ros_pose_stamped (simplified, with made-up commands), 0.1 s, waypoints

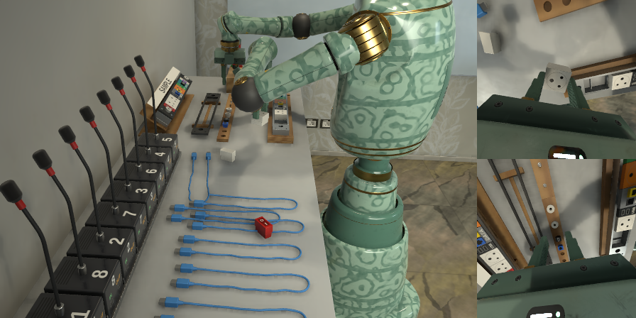R 561 -106 949, -1 0 -100, -95 -31 1, 34. L 385 49 910, 0 0 -100, -17 -99 0, 44. Base. Camera -71 1377 1474, 33 -82 -47, -93 -38 1
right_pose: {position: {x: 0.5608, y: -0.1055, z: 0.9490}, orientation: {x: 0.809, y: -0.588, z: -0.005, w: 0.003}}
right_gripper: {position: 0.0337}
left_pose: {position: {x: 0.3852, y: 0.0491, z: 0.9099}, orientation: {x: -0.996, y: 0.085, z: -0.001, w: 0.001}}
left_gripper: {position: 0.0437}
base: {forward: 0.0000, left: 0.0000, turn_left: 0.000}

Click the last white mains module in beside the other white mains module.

right_pose: {position: {x: 0.5680, y: -0.1059, z: 0.9447}, orientation: {x: 0.812, y: -0.584, z: 0.001, w: 0.002}}
left_pose: {position: {x: 0.3734, y: 0.0299, z: 0.9098}, orientation: {x: -0.982, y: 0.190, z: -0.001, w: 0.001}}
left_gripper: {position: 0.0338}
base: {forward: 0.0002, left: 0.0003, turn_left: 0.000}
